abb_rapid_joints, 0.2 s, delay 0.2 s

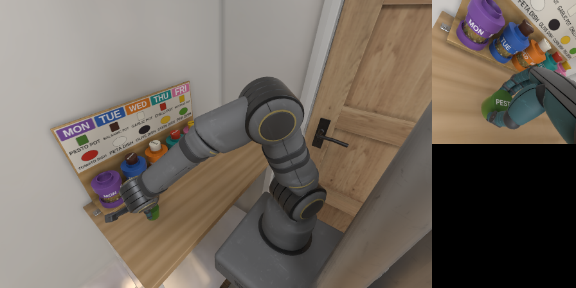R joints -61 18 -16 115 -44 49 110, 406 217 972, 0 0 -100, 83 -55 0, 34, tips 13 16 104, 18 61 105, 3 63 105. Torso joints 586. Base. Camera 2 372 1486, 53 -62 -58, -77 -64 -2
MoveAbsJ [-61.0,18.5,-16.1,114.9,-43.6,48.7,109.6], vmax, fine, tool0;
g_MoveTo 33.7;
Set_thumb [12.7,15.7,104.3];
Set_index [17.5,61.0,105.1];
Set_middle [2.8,63.1,105.2];
Set_torso [586.4];
Set_base [0.0,0.0,0.0];

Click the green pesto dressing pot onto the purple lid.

MoveAbsJ [-49.5,29.4,-14.7,87.8,-34.0,54.3,87.5], vmax, fine, tool0;
g_MoveTo 16.1;
Set_thumb [16.7,53.5,88.3];
Set_index [16.6,35.3,95.3];
Set_middle [3.7,48.7,100.8];
Set_base [-0.1,-0.1,0.0];
